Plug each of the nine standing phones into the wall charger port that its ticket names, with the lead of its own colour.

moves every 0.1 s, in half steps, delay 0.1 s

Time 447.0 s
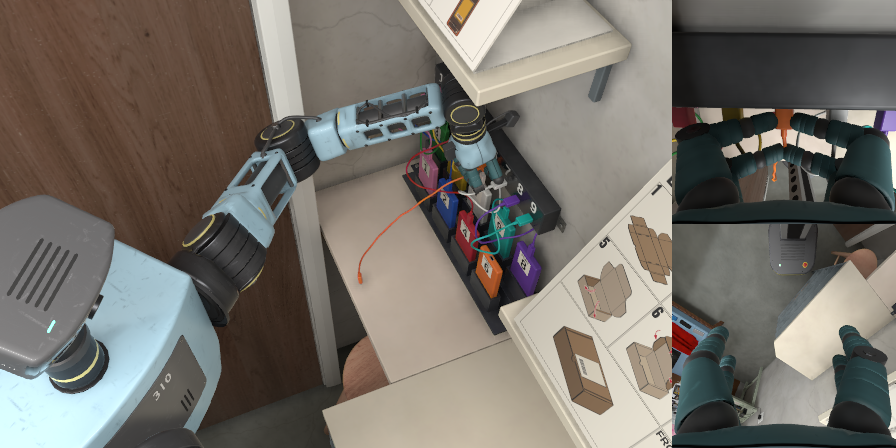C554 R466671278500600500549500587112t519434631i519566631m481566631r481434631e408639237 L550741452521597509535501407009t518512607i519487607m481494608r481505607e467710443

L494500498t500493495i500513490m500511489r500490490
L494500498497500508500t500500499i500503498m500498498r500503498
Lt500506502i500495501m500489501r500512501
L497498498t500506503i500494502m500487502r500514503
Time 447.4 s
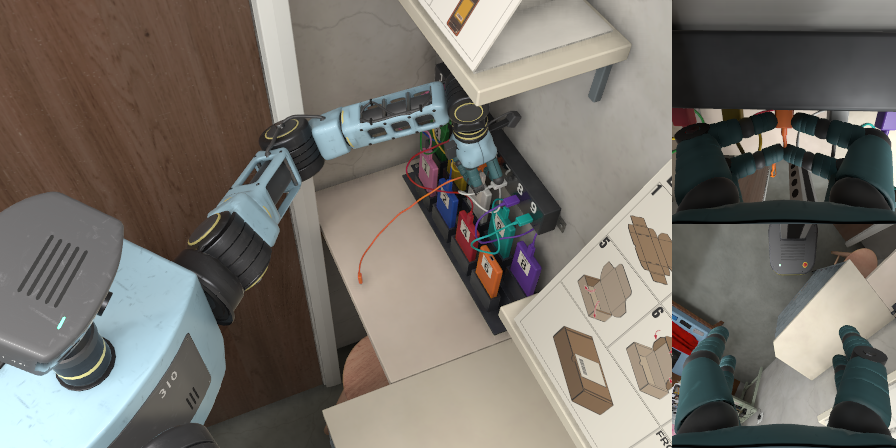C554 R468671278500600499549501587112t519434631i519566631m481566631r481434631e408639237 L549741452517598508535502407011t519514607i519487607m481493607r481507607e467710444

Lt500505503i500494502m500489502r500512503
L497498498m500495501r500506501
Lt500502501i500499500r500502500
hold
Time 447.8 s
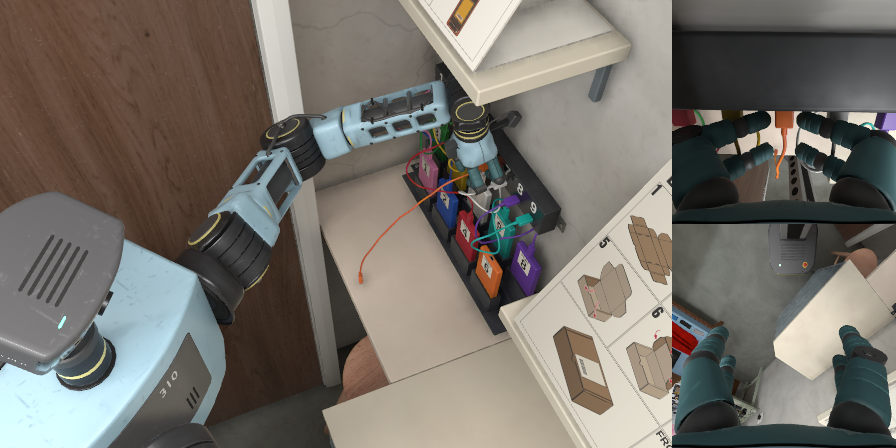C554 R468671278500600499549501587112t519434631i519566631m481566631r481434631e408639237 L549741452517598508535501407022t519518609i519481609m481482609r481519609e467710443

L497498498r500499500
L497494498
L494490498
L492484497t500503500i500498500m500497500r500502500
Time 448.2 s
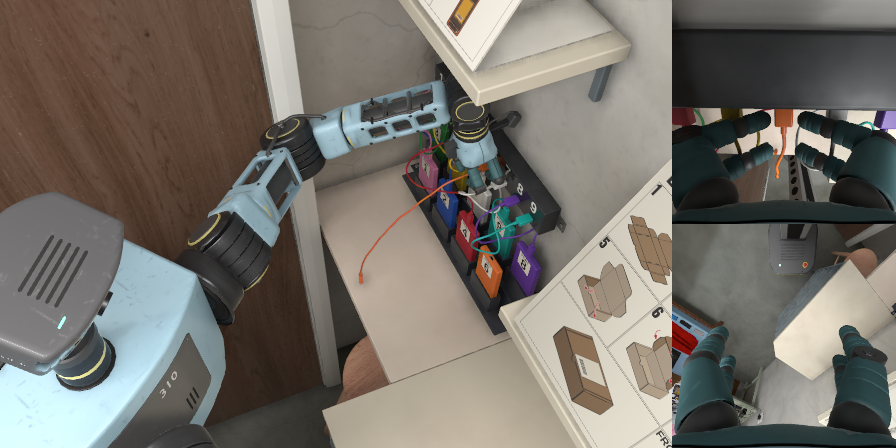C554 R468671278500600500549500587112t519434631i519566631m481566631r481434631e407639237 L549740451516598508535501407022t519519609i519481609m481482609r481519609e467710443

L480478493t500502500
L467474488
L444474479
L430480474e453524503
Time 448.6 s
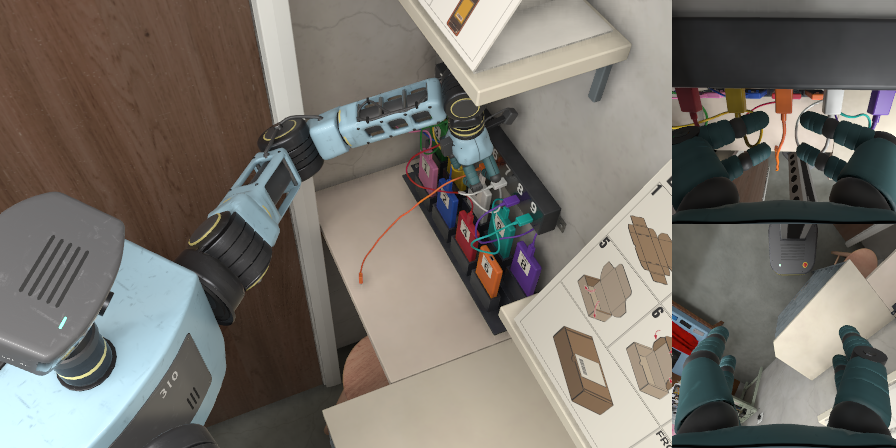C554 R468671278500600500549501587112t519434631i519566631m481566631r481434631e407639237 L546737450517598508535501406026t519521610i519479609m481479609r481521609e466711444

L442486478
L463492486
hold
hold
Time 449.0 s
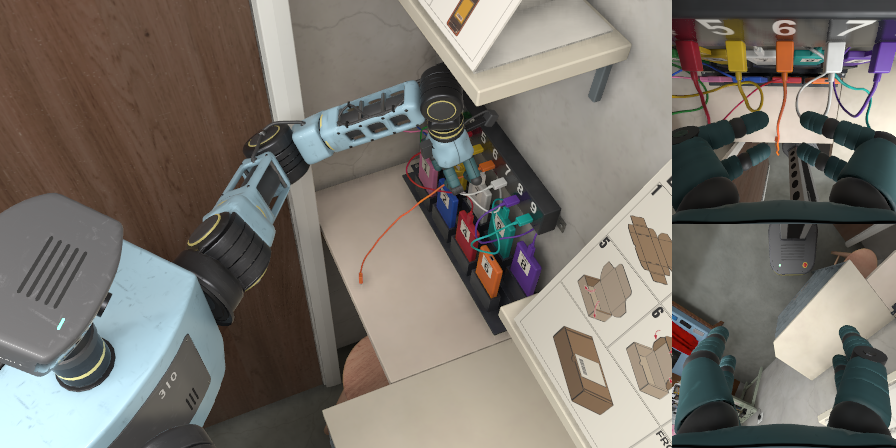C554 R468671278500600500549500587112t519434631i519566631m481566631r481434631e407639237 L538735447517598508535502406026t519521610i519479609m481479609r481521609e460714444

hold
hold
L479492495504520498500
L463490490509542494500
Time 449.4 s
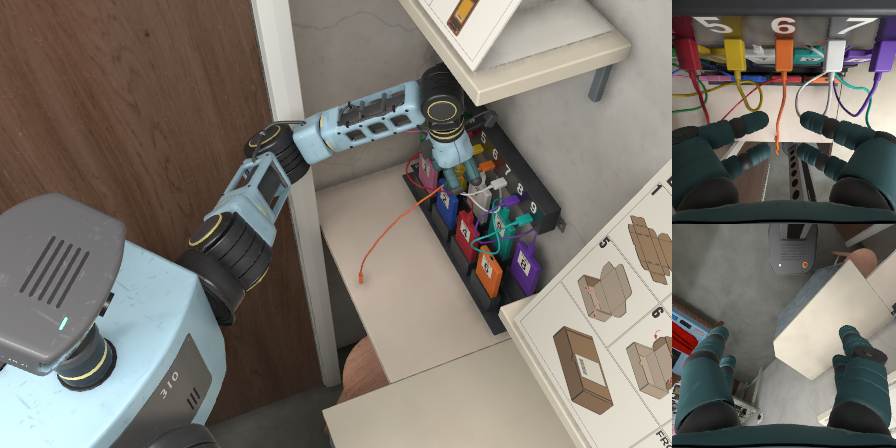C554 R468671278500600500549501587112t519434631i519566631m481566631r481434631e407639237 L538735447517598508534502406026t519521610i519479609m481479609r481521609e459714444

L447496489516568492500
L440510491523586489500e417530492
L439526493528598488500e402530486
L439538496533602489500e396534477
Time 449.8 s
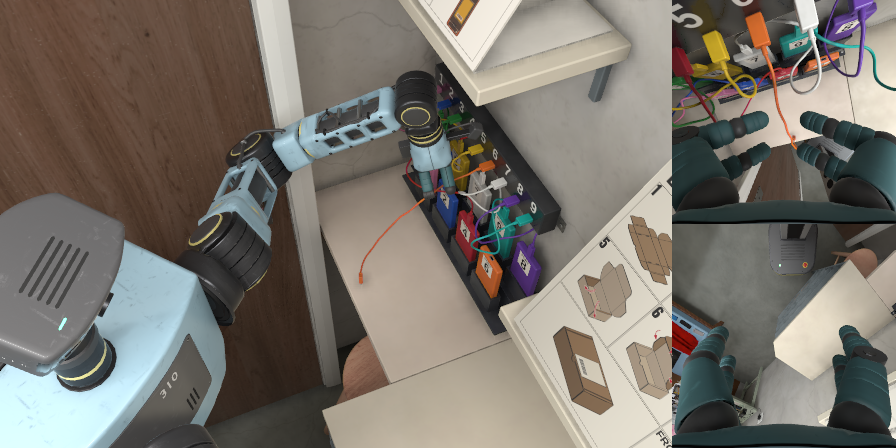C554 R468671278500600500549501587112t519434631i519566631m481566631r481434631e407639237 L531735446525596509499510400026t519521610i519479609m481479609r481521609e452718443

L439546496537602490500e398550461
L440552494540602489500e402562445
L441560492544602490500e406572428
L443564491547600492500e410572416
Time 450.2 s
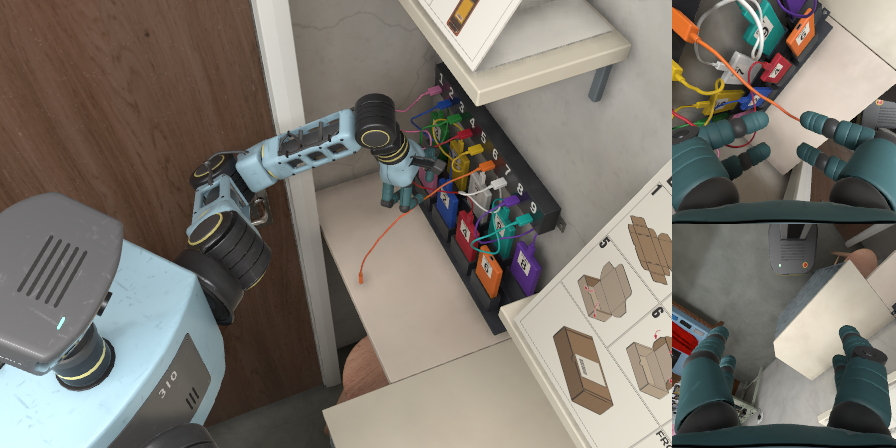C554 R468671278500600500549501587112t519434631i519566631m481566631r481434631e408639237 L521743445537592511448531421026t519521610i519479609m481479609r481521609e435725438

L441570490551598494500e413566405
L442572488552596496500e414556397
L442576488556596498500e412538393
L441578487558594498500e417528386
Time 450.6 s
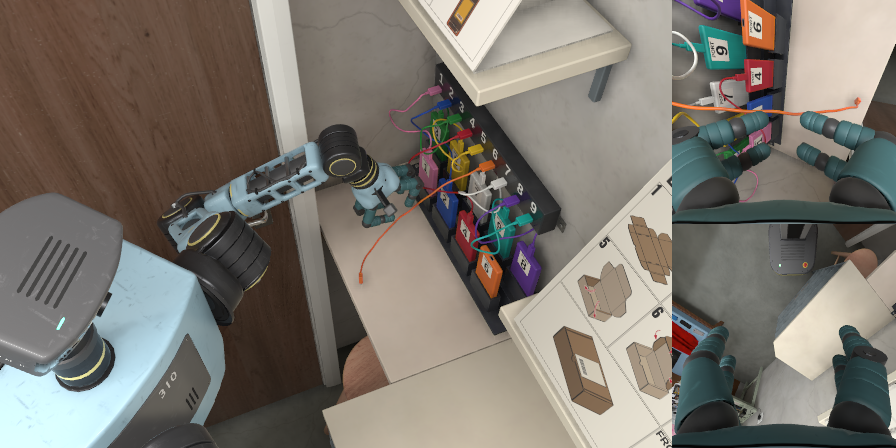C554 R468671278500600499549501587112t519434631i519566631m481566631r481434631e408639237 L513754444548587513418549470026t519521610i519479609m481479609r481521609e420736424

L442582485560594499500e416508391
L442584485562592500500e426504388
L444586485566590501500e432486399
L444586485568588502500e431464421
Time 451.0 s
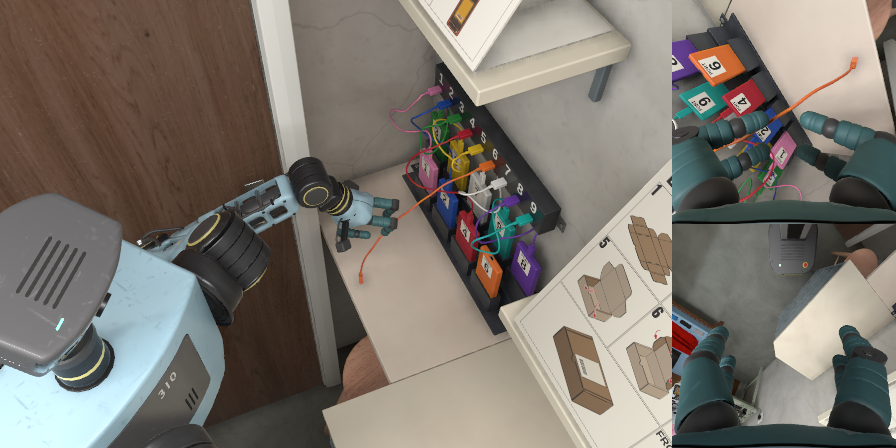C554 R468671278500600500549501587112t519434631i519566631m481566631r481434631e408639237 L504768442556582515419550531026t519521610i519479609m481479609r481521609e406739406

L446588483569588503500e429432459
L447590484569586503500e434416492
L452590485571584504500e450424504
L457590489571582504500e469444509
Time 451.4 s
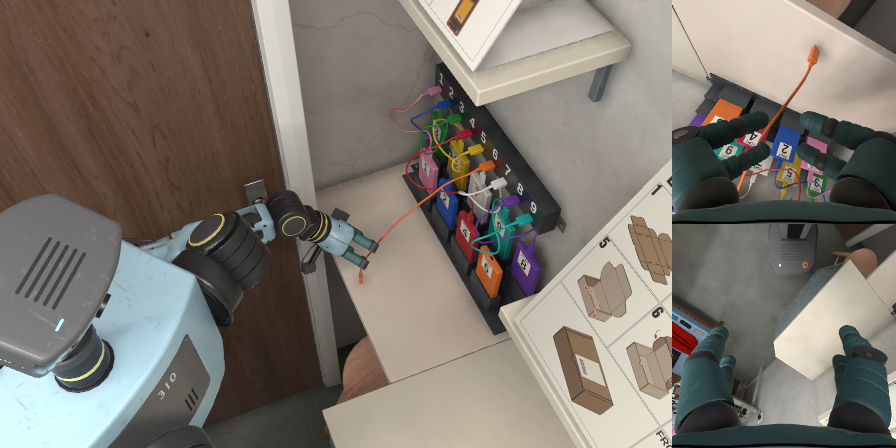C554 R468671278500600500549500587112t519434631i519566631m481566631r481434631e408639237 L496782439563576516447527580026t519521610i519479609m481479609r481521609e395731397

L470586491569576503500e487470515
L487578493562568503500e501490523
L504562498543546501500e512510521
L513544502524526500500
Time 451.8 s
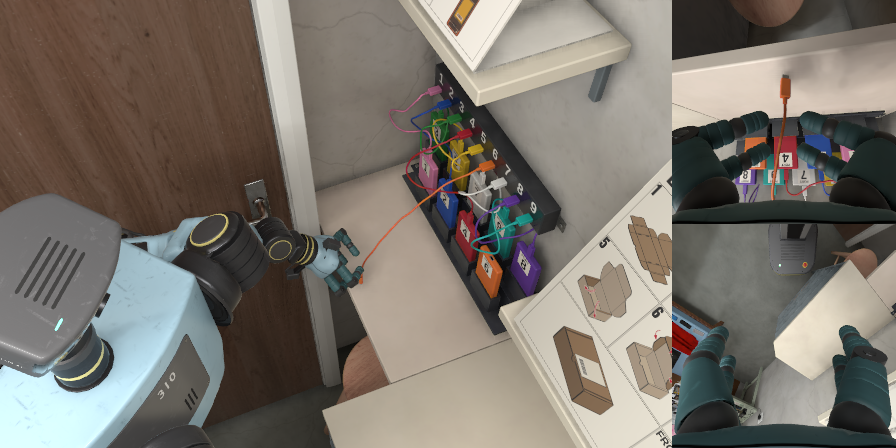C554 R467671278500600500549500587112t519434631i519566631m481566631r481434631e408639237 L492796438569571516485493599026t519521610i519479609m481479609r481521609e392724399

L513526502
hold
hold
hold
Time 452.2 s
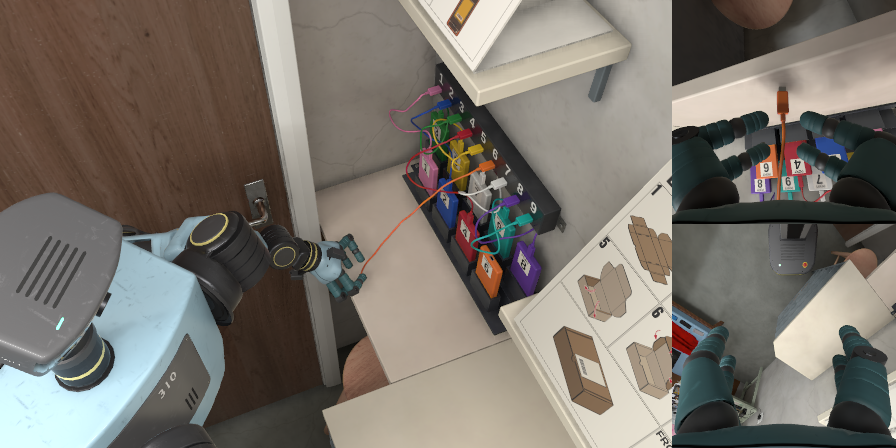C554 R468671278500600500549500587112t519434631i519566631m481566631r481434631e408639237 L494800438570570515492486599026t519521610i519479609m481479609r481521609e394727401

L500498500
hold
hold
hold
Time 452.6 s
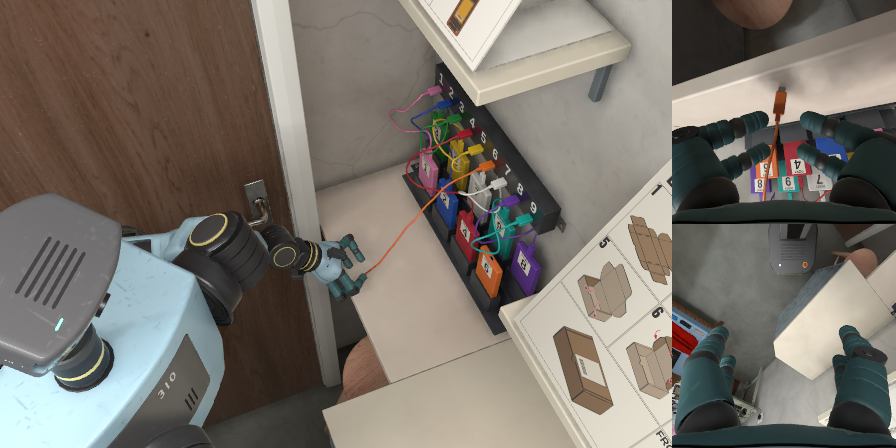C554 R468671278500600500549500587112t519434631i519566631m481566631r481434631e408639237 L494800438570570516492486599026t519521610i519479609m481479609r481521609e394727401

hold
L500500500
hold
hold
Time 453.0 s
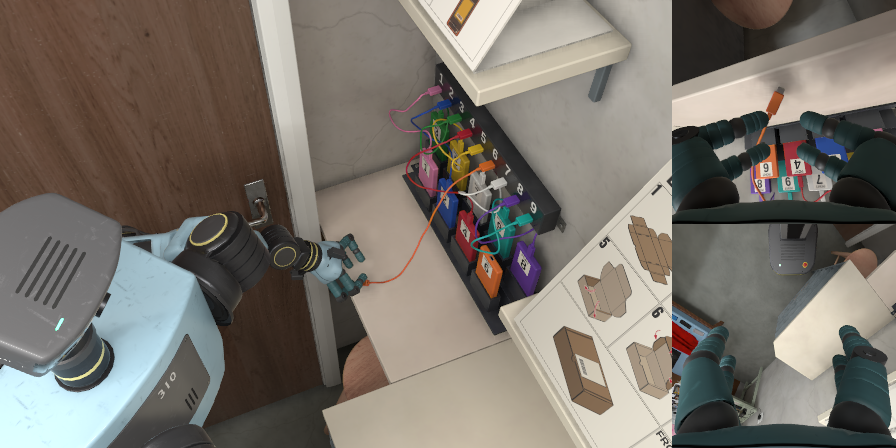C554 R468671278500600500549500587112t519434631i519566631m481566631r481434631e408639237 L494800438570570516492486599026t519521610i519479609m481479609r481521609e394727401

hold
hold
hold
hold
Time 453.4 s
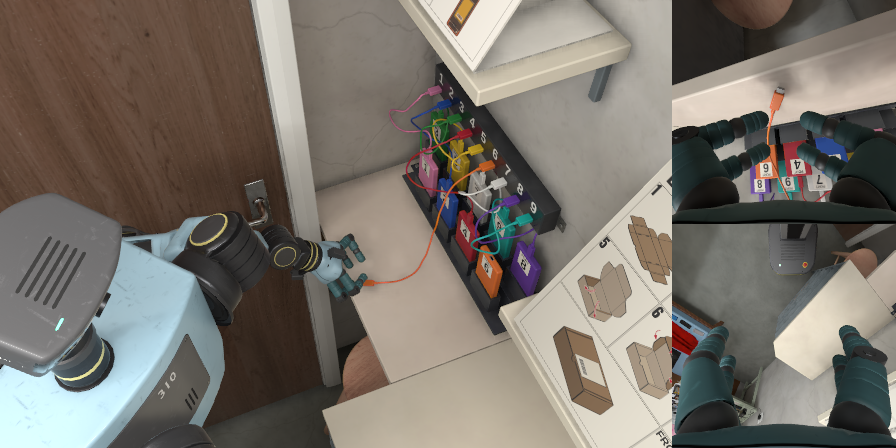C554 R468671278500600500549500587112t519434631i519566631m481566631r481434631e408639237 L494800439570570516492486599026t519521610i519479609m481479609r481521609e394727401

hold
hold
hold
hold
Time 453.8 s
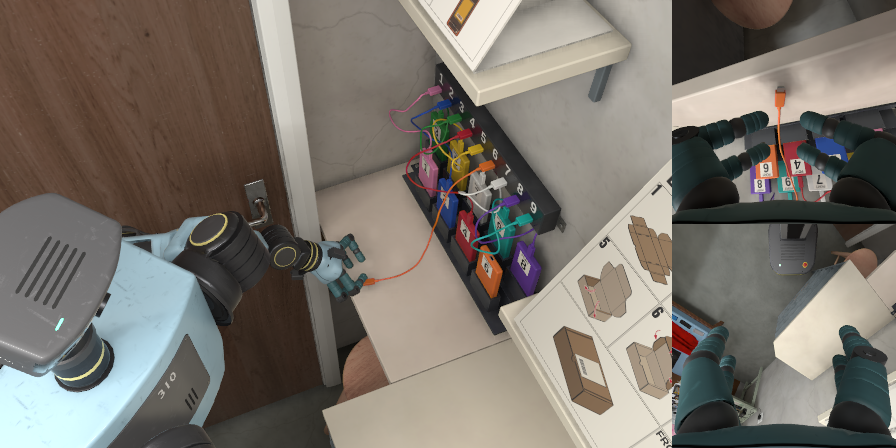C554 R468671278500600500549500587112t519434631i519566631m481566631r481434631e408639237 L494800438570570516492486599026t519521610i519479609m481479609r481521609e394727401

hold
hold
hold
L490502503500510517500e505504506
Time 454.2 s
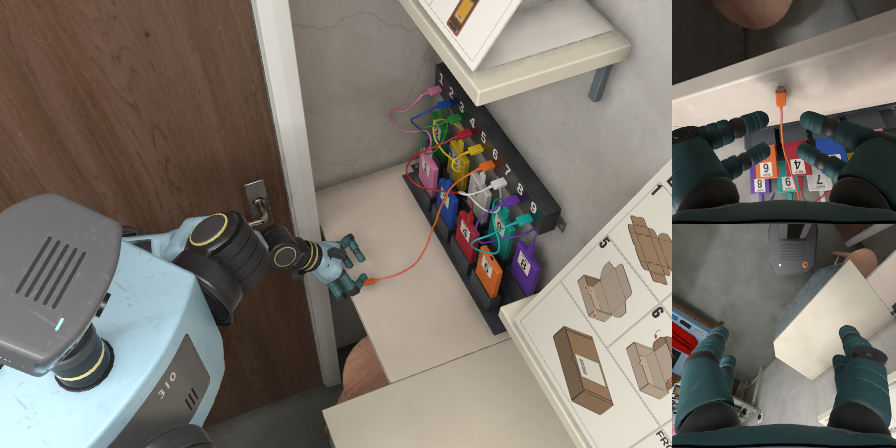C554 R468671278500600500549500587112t519434631i519566631m481566631r481434631e408639237 L494800438570570516492486599026t519521610i519479609m481479609r481521609e394727401

L486506510499524536500e515510520
L503514520499536563500e552538552
L529516525498540582500e599568578
L555498522496518595500e645588589
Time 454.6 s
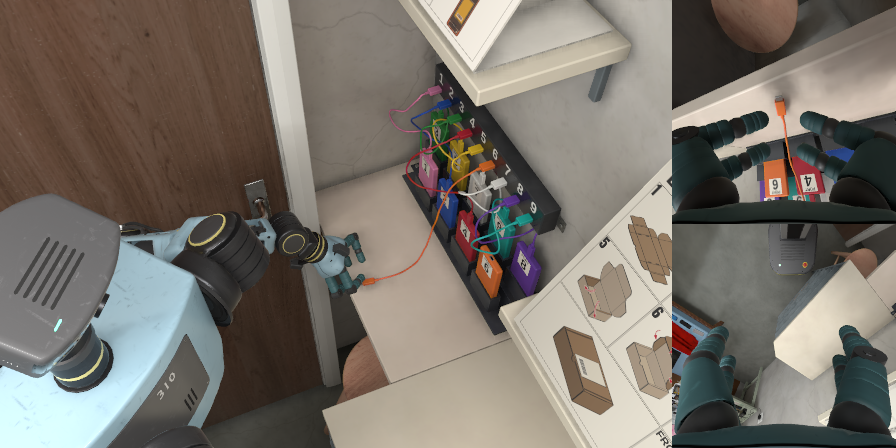C554 R467671278500600500549500587112t519434631i519566631m481566631r481434631e408639237 L493802440555583507508487599026t519521610i519479609m481479609r481521609e396729404

L568478512496490595500e673578595
L558478498495466580500e661558574
L539496486495456558500
L519518484496464534500
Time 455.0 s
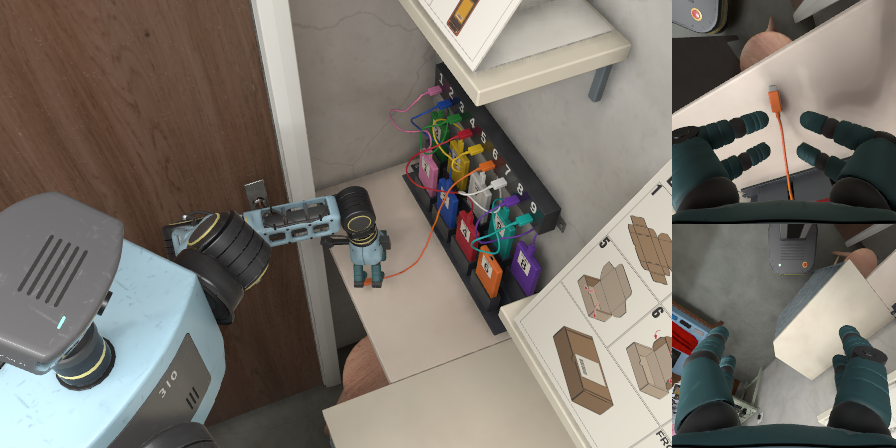C554 R468671279500600499549501587112t519434631i519566631m481566631r481434631e408639237 L502802441510599503510496599026t519521610i519479609m481479609r481521609e420741418

L505528489497480518500
L499522494
L498514499
hold
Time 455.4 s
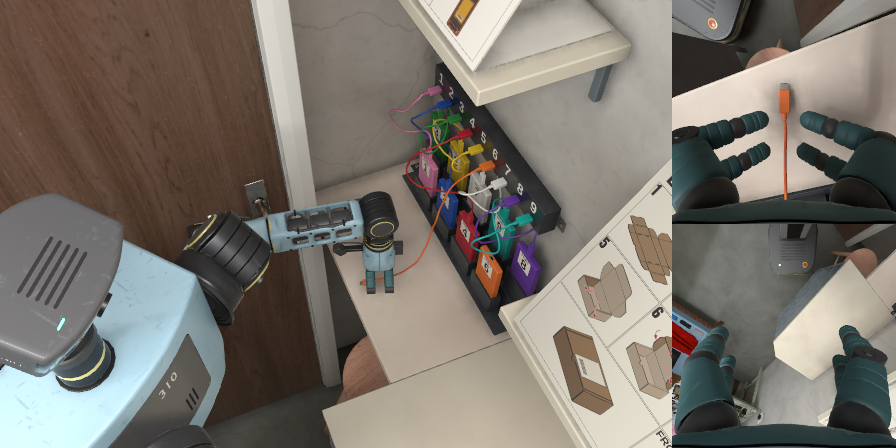C554 R468671278500600500549500587112t519434631i519566631m481566631r481434631e408639237 L503806439499600501498498600026t519521610i519479609m481479609r481521609e430745420

hold
hold
hold
hold
hold
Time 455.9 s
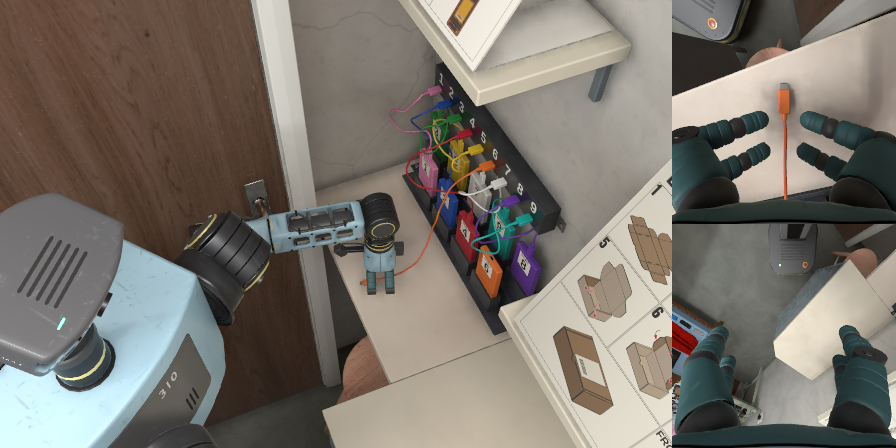C554 R468671278500600500549500587112t519434631i519566631m481566631r481434631e408639237 L503806439499600502498498600026t519521610i519479609m481479609r481521609e430745420

hold
L497498500
hold
L496496499
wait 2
L498498499
hold
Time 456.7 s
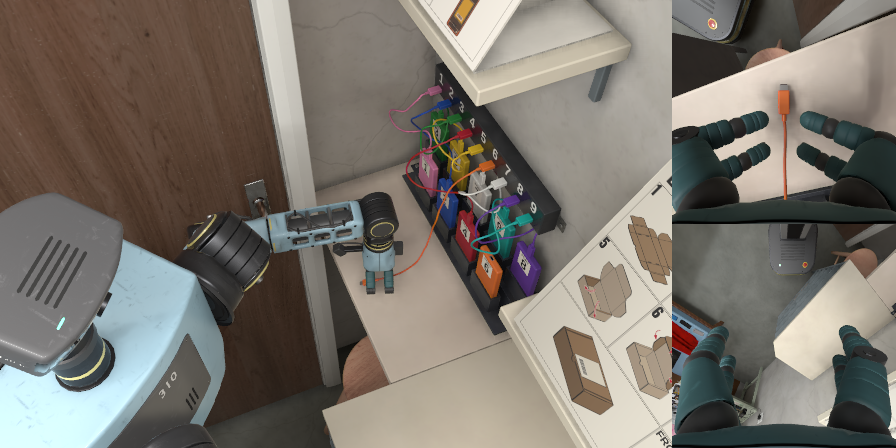C554 R468671278500600500549500587112t519434631i519566631m481566631r481434631e408639237 L503806439499600502498498600026t519521610i519479609m481479609r481521609e430745420

L500506500500498500500
L500518500497496500500
L500530500496496502500
L498536499
L497534500497498500500t500498499i500502499m500502499r500498499
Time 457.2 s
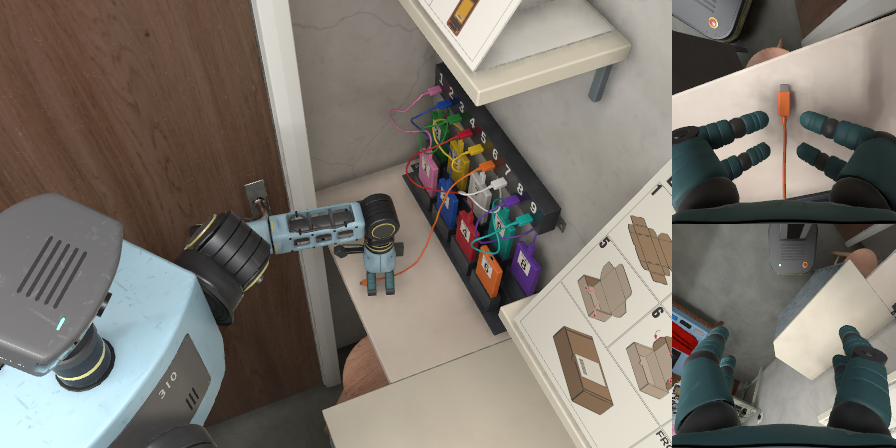C554 R468671278500600500549500587112t519434631i519566631m481566631r481434631e408639237 L503808439498600500496500600026t519521610i519479609m481479609r481521609e431745420

L497530498t500495497i500507496m500507496r500493496
L496520499t500498499i500503499m500503499r500497499
Lt500495498i500507497m500507497r500493497
Lt500500501i500498502m500499502r500502502
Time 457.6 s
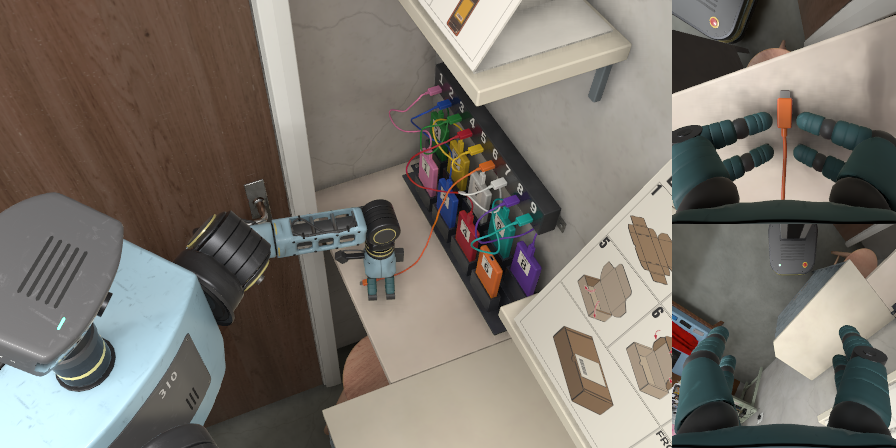C554 R468671278500600500549500587112t519434631i519566631m481566631r481434631e408639237 L503814439498600499495501600019t519518608i519483607m481483607r481517607e432746419

L498500499i500498502m500498502
Lt500497501i500503502m500503502r500497502
Lt500496501i500504501m500504501r500496501
Lt500496501i500504501
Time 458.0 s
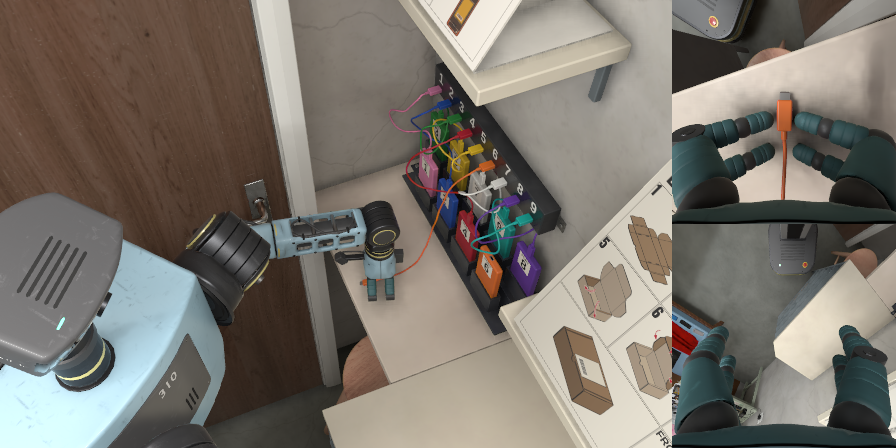C554 R468671278500600500549500587112t519434631i519566631m481566631r481434631e408639237 L503814439498600499495501600015t519516609i519484609m481485609r481515609e432746419

Lt500495500i500504500m500505500r500495500
Lt501500500i500500501m500505500
Lt500501500r500495501
Li500500499m500505500r500495500
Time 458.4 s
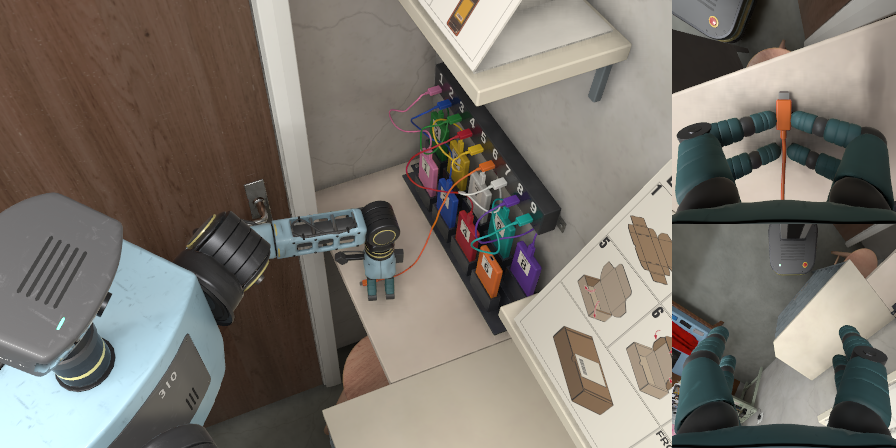C554 R468671278500600500549500587112t519434631i519566631m481566631r481434631e408639237 L503814439498600499495501600010t519513609i519487610m481490609r481510609e432746419

Lm500505500r500495500
Lm500505500r500495500
Lm500505500r500495500
Lm500505500r500495500
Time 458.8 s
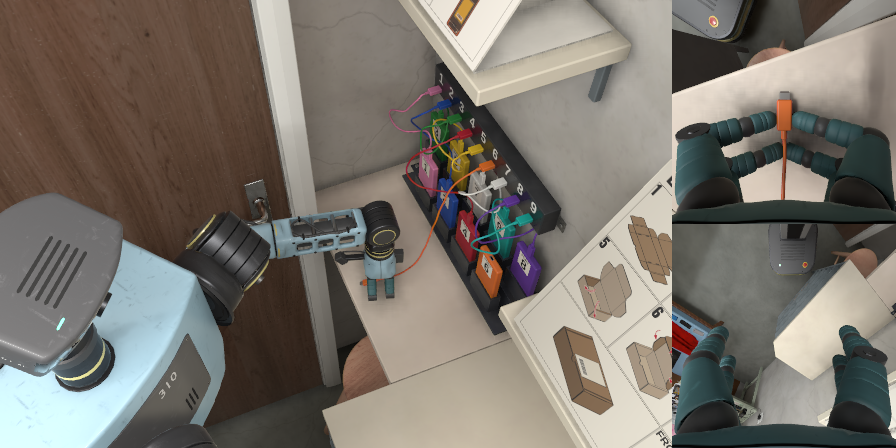C554 R468671278500600500549500587112t519434631i519566631m481566631r481434631e408639237 L503814439498600499495501600012t519514609i519486609m481494610r481506610e432746419

Lm500506499r500494499
Lt500497498i500504498m500505496r500495496
Lt500492494i500512492m500512488r500488488
Lt500488490i500518485m500518481r500482481
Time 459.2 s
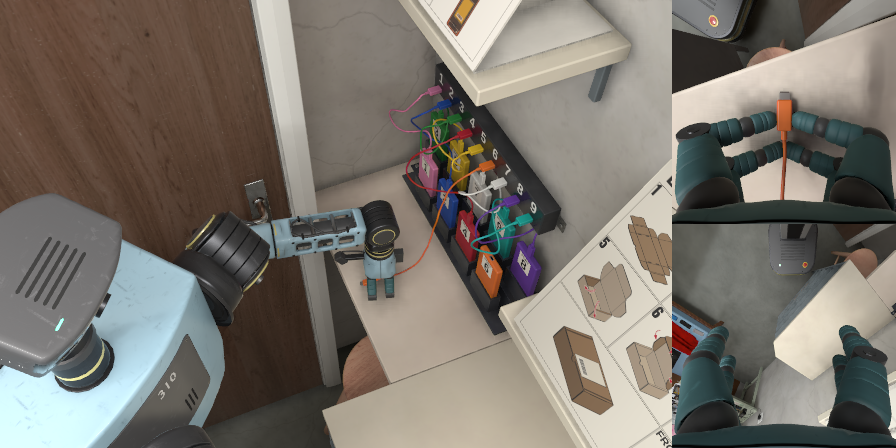C554 R468671278500600500549500587112t519434631i519566631m481566631r481434631e408639237 L503814439498600499495501600009t519513609i519487608m481494611r481506611e432746419

Lt500488490i500518484m500519480r500481480
L498498499t500488491i500517485
L498494499t500489492
L498488499
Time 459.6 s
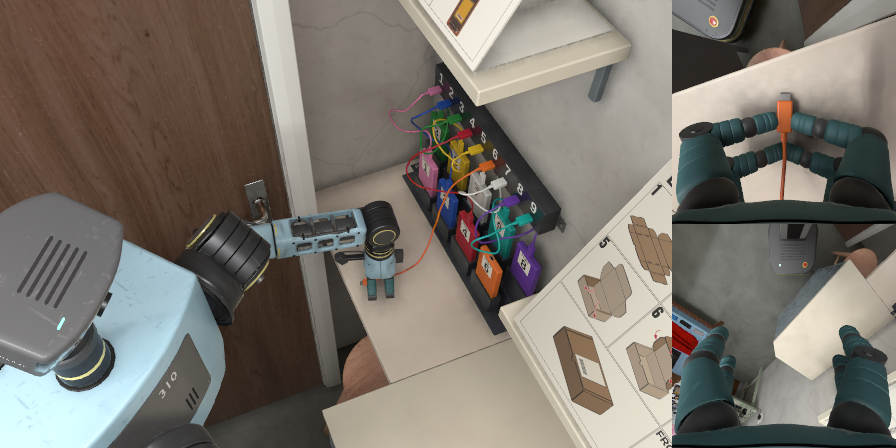C554 R468671278500600500549500587112t519434631i519566631m481566631r481434631e408639237 L503814439498600499495501600006t519511607i519489607m481495609r481505609e432746419

L497478500
L497466500
L497454500
L498454499
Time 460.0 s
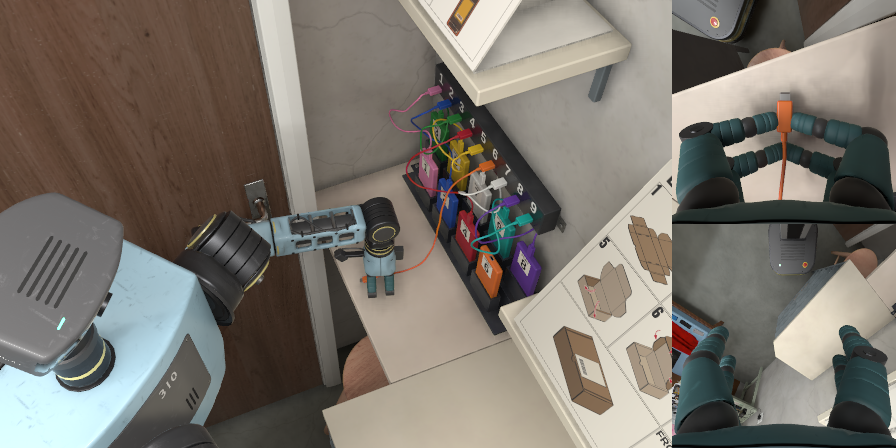C554 R468671278500600500549501587112t519434631i519566631m481566631r481434631e408639237 L503811439498600499495501600006t519511607i519489607m481495609r481505609e431746419

hold
L498484499
hold
hold
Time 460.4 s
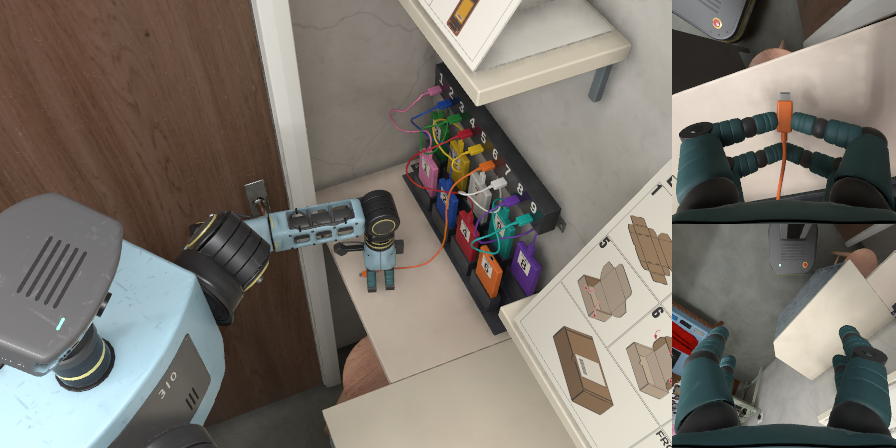C554 R468671278500600500549501587112t519434631i519566631m481566631r481434631e408639237 L503806439498600499495501600006t519511607i519489607m481495609r481505609e430744421

hold
L498480496500498500500
L503462492501496498500
L519440484507492490500e497504493
L540426475512486479500
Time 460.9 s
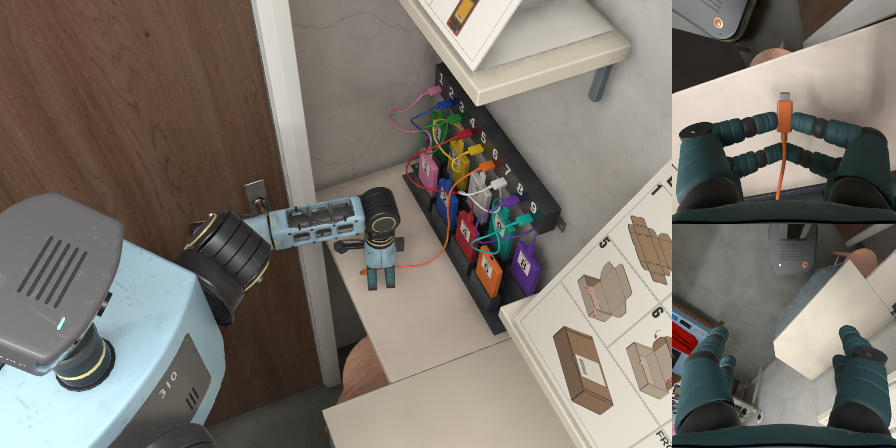C554 R468671278500600499549501587112t519434631i519566631m481566631r481434631e408639237 L504802439499600500494500600006t519511607i519489607m481495609r481505609e430744421

L567420465519482467500
L592420458521478456500
L609424455523478447500
L616426458523480440500
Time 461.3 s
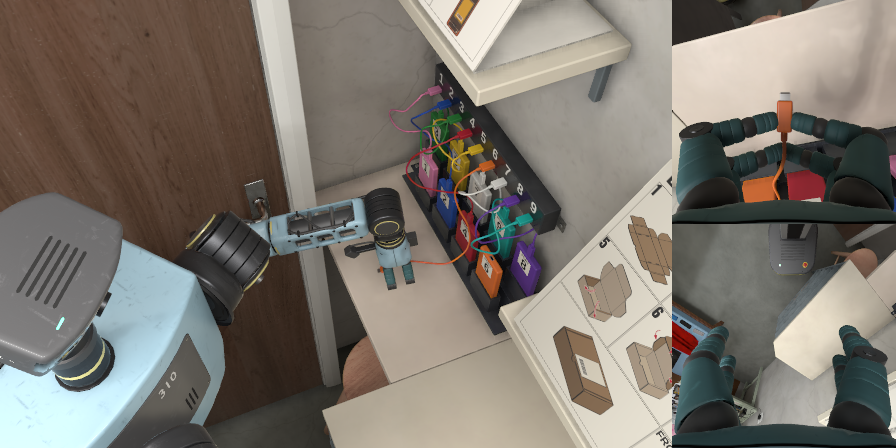C554 R468671278500600499549501587112t519434631i519566631m481566631r481434631e408639237 L518789433519597512482491598006t519511607i519489607m481495609r481505609e432747418

L618428462522484432500
L618426466521486426500e514532456
L616422475518490420500e506532447
L612416484516494413500
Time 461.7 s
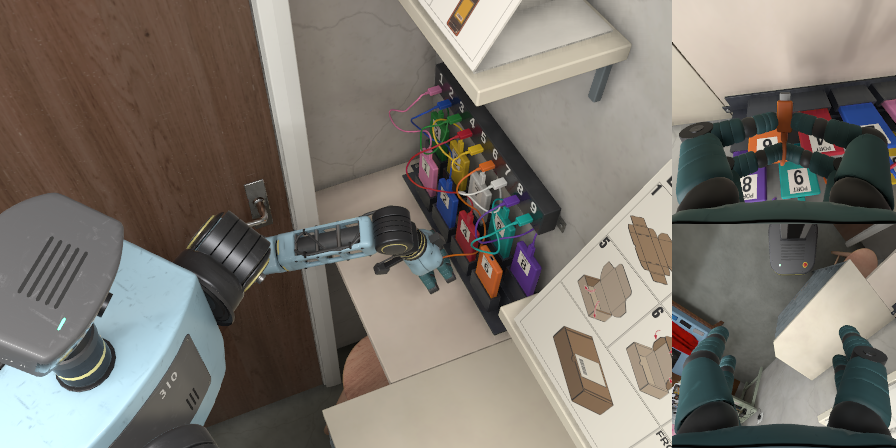C554 R468671278500600499549501587112t519434631i519566631m481566631r481434631e408639237 L536779428548584525470489595006t519511607i519489607m481495609r481505609e435750414

L606414497513498406500
L596418510512502408500
L583446518508504430500
L570478523
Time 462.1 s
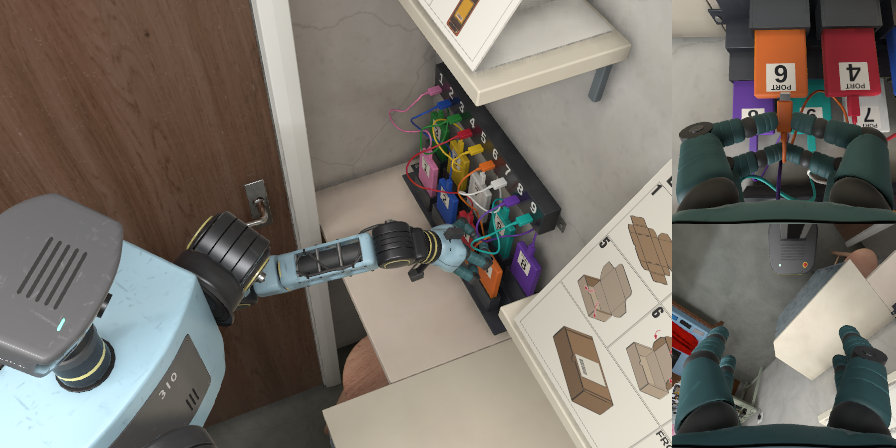C554 R468671278500600500549500587112t519434631i519566631m481566631r481434631e408639237 L554765428581550531465498594006t519511607i519489607m481495609r481505609e435755405

L554504521
L540516516
L522514511
hold
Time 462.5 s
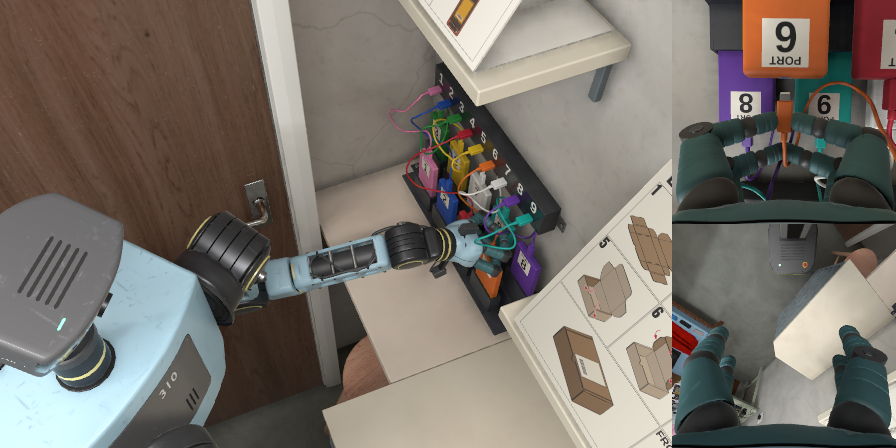C554 R468671278500600500549500587112t519434631i519566631m481566631r481434631e408639237 L563764431586540530467501594006t519511607i519489607m481495609r481505609e440756405

hold
hold
hold
hold
